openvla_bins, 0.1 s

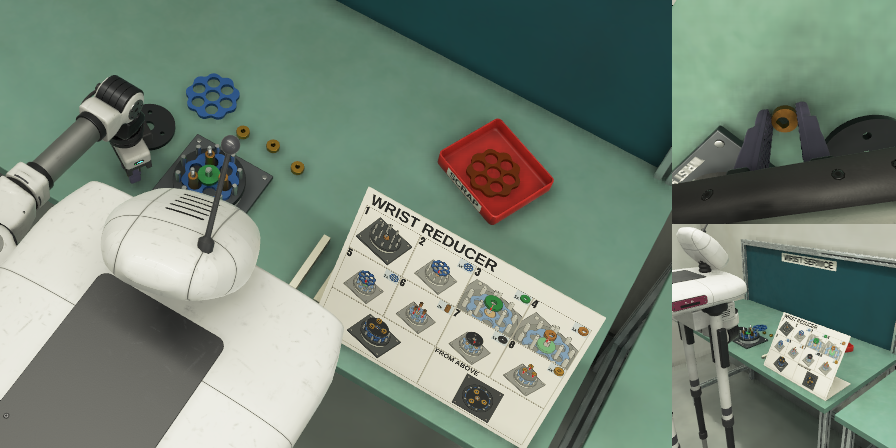R -377 -100 2049, -8 48 88, -49 -78 38, 25. Base. Camera 1791, 7 -47 -88

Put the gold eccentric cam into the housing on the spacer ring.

129 122 118 128 128 128 0 128 128 128
